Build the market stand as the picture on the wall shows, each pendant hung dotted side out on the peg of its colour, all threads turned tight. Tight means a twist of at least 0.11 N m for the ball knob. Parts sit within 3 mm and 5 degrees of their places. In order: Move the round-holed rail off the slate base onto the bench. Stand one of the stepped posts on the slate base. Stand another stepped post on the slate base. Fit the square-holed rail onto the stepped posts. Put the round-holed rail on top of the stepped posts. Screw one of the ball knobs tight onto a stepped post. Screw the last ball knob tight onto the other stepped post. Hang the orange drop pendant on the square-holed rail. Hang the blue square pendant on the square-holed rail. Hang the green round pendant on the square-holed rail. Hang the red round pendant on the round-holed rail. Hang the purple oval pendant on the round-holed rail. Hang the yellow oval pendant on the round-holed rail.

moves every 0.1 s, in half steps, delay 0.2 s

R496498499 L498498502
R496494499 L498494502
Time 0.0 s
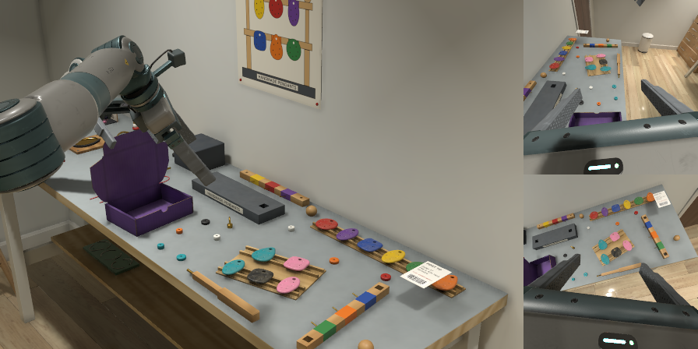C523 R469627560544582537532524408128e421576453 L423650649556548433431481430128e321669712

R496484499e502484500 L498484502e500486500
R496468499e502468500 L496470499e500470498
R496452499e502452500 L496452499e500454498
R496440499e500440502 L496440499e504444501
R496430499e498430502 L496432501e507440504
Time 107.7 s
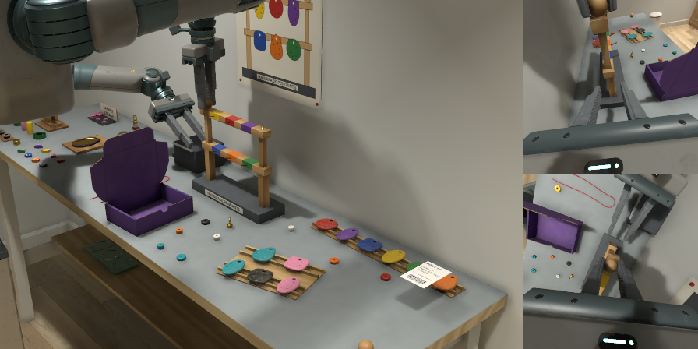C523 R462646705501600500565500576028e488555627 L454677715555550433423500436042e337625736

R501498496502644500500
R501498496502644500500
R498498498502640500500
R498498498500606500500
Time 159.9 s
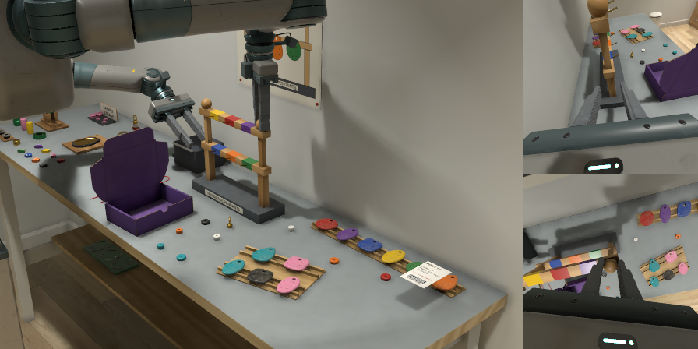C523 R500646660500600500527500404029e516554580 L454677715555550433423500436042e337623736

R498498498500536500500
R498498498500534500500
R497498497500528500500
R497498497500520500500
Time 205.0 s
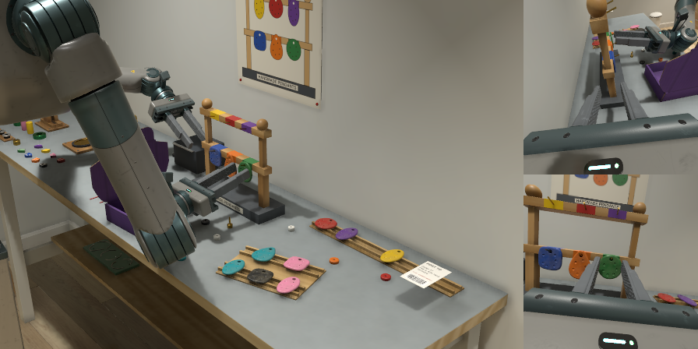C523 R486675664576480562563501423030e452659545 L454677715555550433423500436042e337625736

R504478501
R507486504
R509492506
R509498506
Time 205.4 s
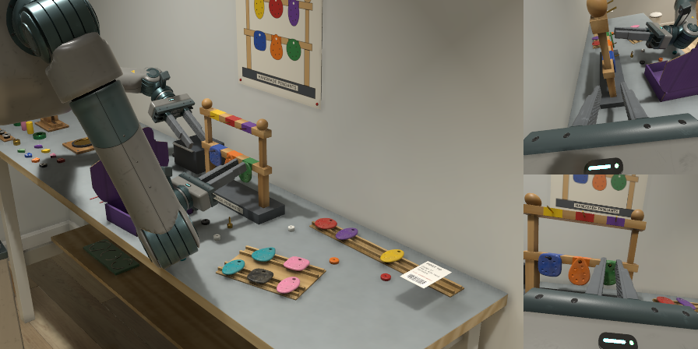C523 R486672664576480562563502423020e453659544 L454677715555550433423500436042e337625736

R507500504
R505500503
R506500501
R504500501
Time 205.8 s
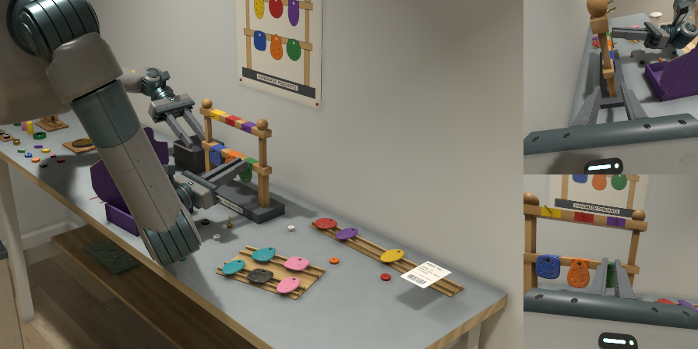C523 R487671666576480562563502423014e454659545 L454677715555550433423500436042e337625736

R504500499
hold
hold
hold
hold
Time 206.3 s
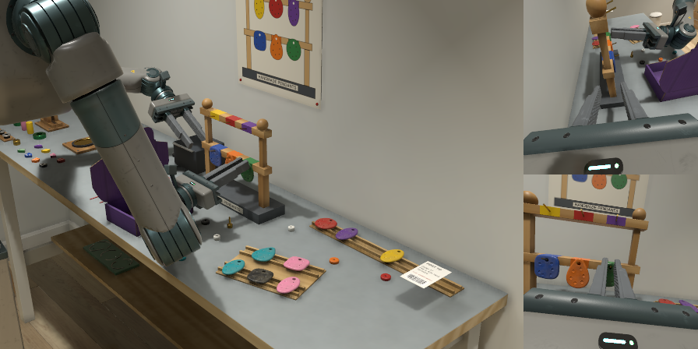C523 R488672666576480562563502423014e454659546 L454677715555550433423500436042e337625736

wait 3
R497498493
R485498482498500502500
R477496466495500505500
R479500446489500514500
R496502434480500524500
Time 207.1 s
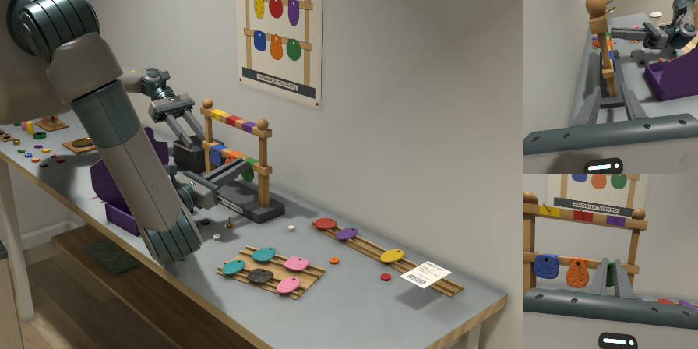C523 R488672666576480562563501423014e454659545 L454677715555550433423500436042e337625736

R529510424469500538500e530470410
R556518424461500549519
R579522431455500556500e557454427
R585524441455500556536e570450450
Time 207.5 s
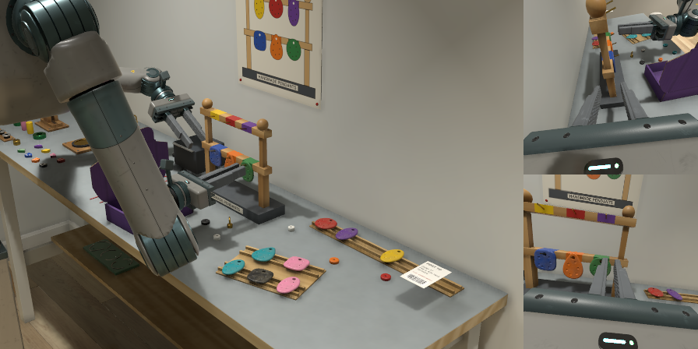C523 R487673656578497563563501422014e455657533 L454676715555550433423500436042e337625736

R589524450455500556500e590440473
R590524456457500554500
R593528461457500556513
R594530463455500556500
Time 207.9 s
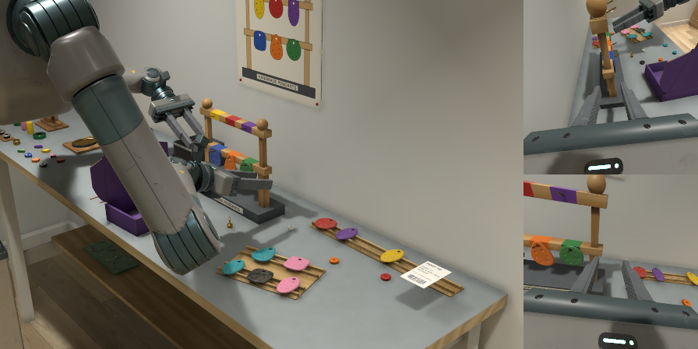C523 R501677645573537558562500422050e466648522 L454677715555550433423500436042e337625736

R598532464455500556500e603420535
R599538469457500556500e590428548
R598544474459500555500e576438562
R583546484465500546500
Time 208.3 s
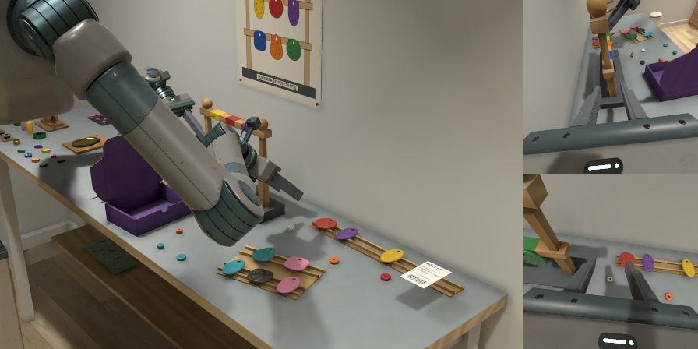C523 R518682639556571544562499422063e485634525 L455677715555550433423500436042e337625736

R565546492474502533500
R541544499485502521500
R524538501
R514526503
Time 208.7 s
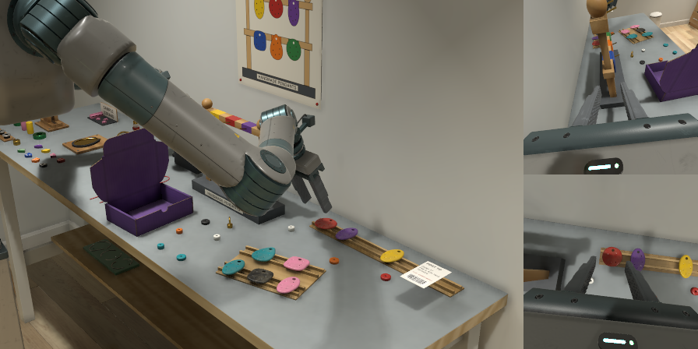C523 R534690636534590526562499422063e496626535 L455677715555550433423500436042e337625736

R506518501
hold
hold
hold
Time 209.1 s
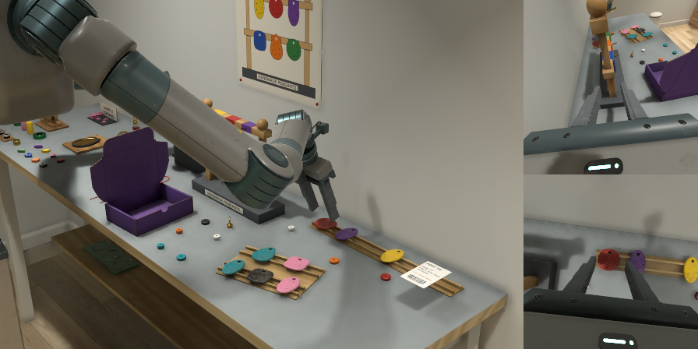C523 R537695637529593523562500422063e497626539 L454676715555550433423500436042e337625736

hold
hold
hold
R496498499
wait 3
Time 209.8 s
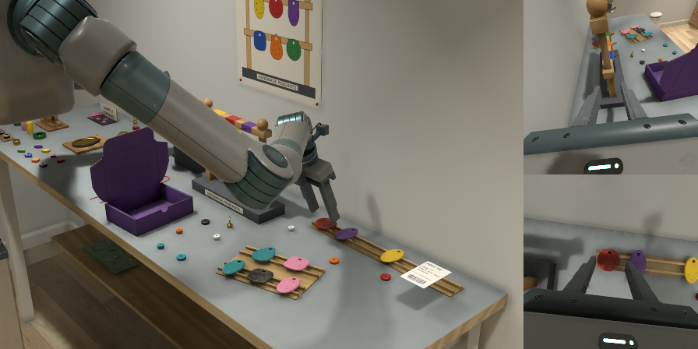C523 R538696637530593523562500421063e496626539 L454677715555550433423500436042e337625736

R500502500
R502508502
R505518507
R506526510
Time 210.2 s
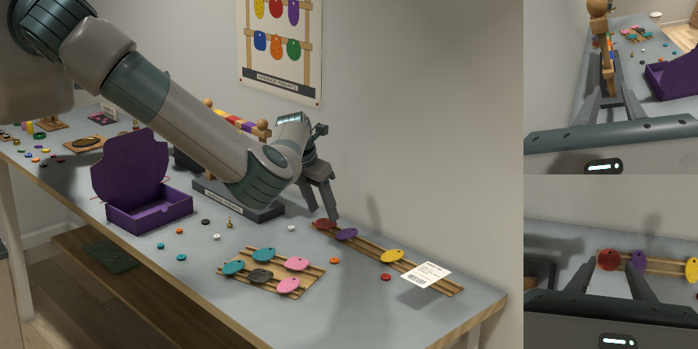C523 R537696637530593523562500421063e496626539 L454677715555550433423500436042e337625736

R508530510
R507528508500498500500
R507522506
R503514503
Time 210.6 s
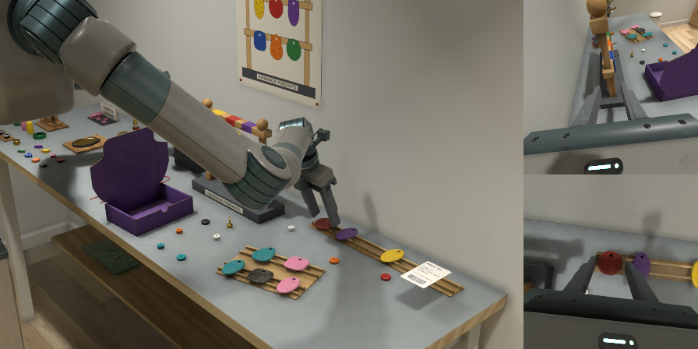C523 R539701639529593523562500421063e496627542 L454677715555550433423500436042e337625736

hold
hold
hold
R498500498500500500488
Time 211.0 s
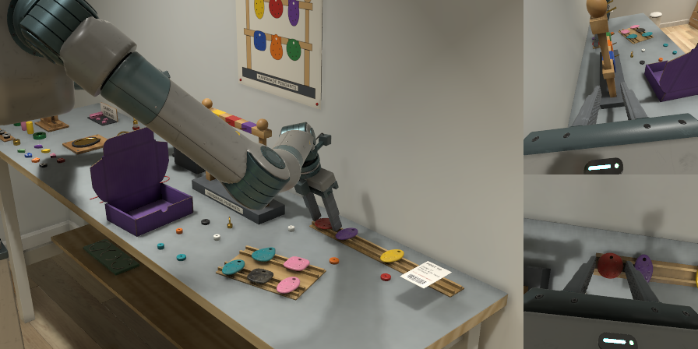C523 R539704640529593523563500422063e495628543 L454677715555550433423500436042e337625736

hold
hold
R500498498500500500493
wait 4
R498494498
R497486497
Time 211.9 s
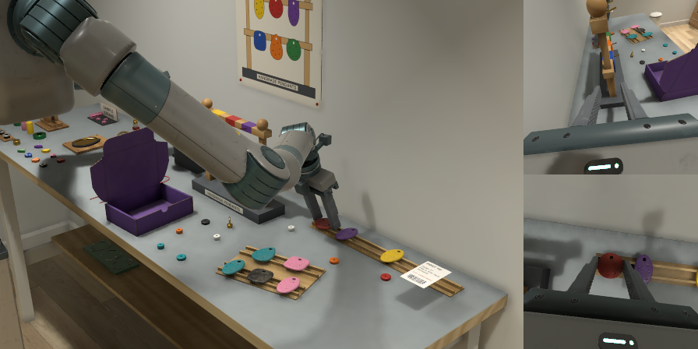C523 R539704640529593523563500422054e495628544 L454677715555550433423500436042e337625736

R491472496
R485458495503500497500
R469438493508500492500
R451422491514500483500
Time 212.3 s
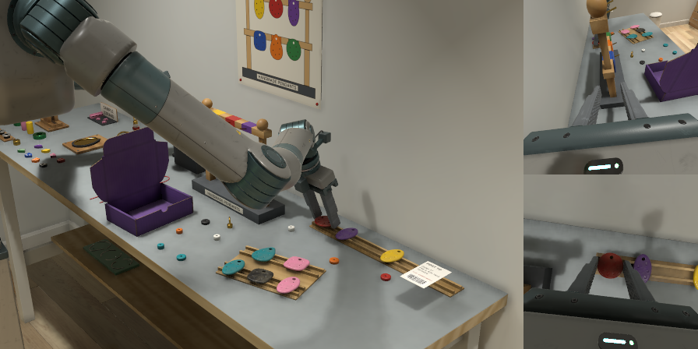C523 R539701640529593523563500422054e496627543 L454677715555550433423500436042e337625736

R425410496523500470500e473516435
R403404503531498460500e453534432
R382406513537498453500
R372406523542498448500
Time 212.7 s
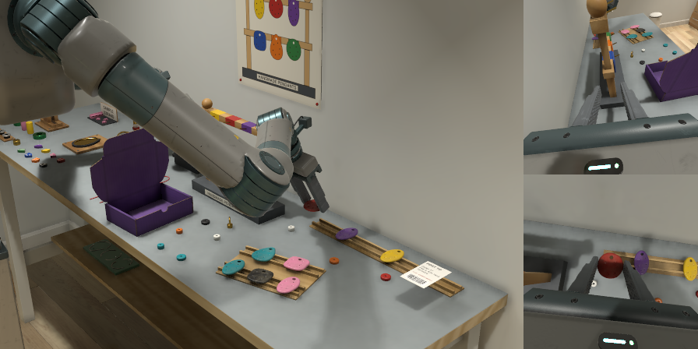C523 R530688639540586531563499422054e495627535 L454677715555550433423500436042e337625736

R367410538545498444500
R364414550547498443500
R362416560548498441500
R362420568548500441500
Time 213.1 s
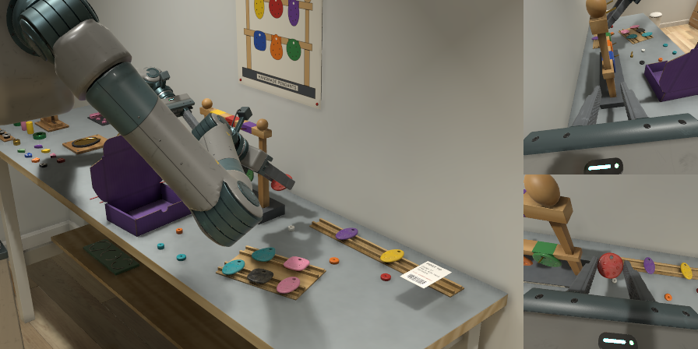C523 R509673643561561550564499423054e483637526 L454676715555550433423500436042e337625736

R363422574548500441500
R366424579547500443500
R377432584547500445500
R395440585542500450500e423542591
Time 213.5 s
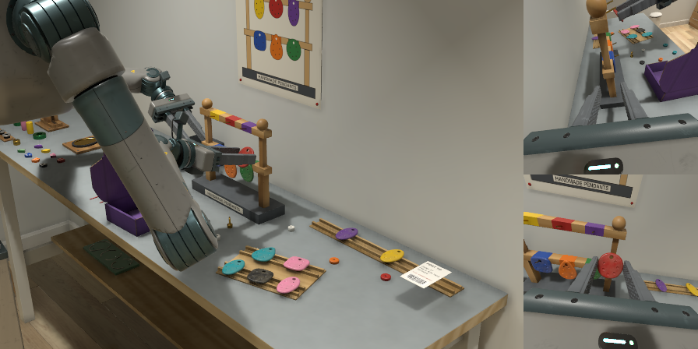C523 R487660654576523561563499422054e463652531 L454676715555550433423500436042e337625736

R427456580534500458500e455524591
R460470569525498471500
R491484551516498483500
R511494533508498492500
